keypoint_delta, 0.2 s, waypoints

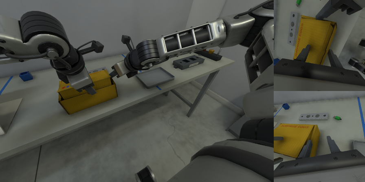R -93 244 401, -60 62 50, 65 2 76, 50. L -181 232 297, -8 88 46, 51 43 -74, 60. Base. Head -28 42. Camera 337, 0 67 75, 100 0 0

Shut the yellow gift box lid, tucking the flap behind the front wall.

R498508501506506501506504500 L502513498496498502501502496 B500500500
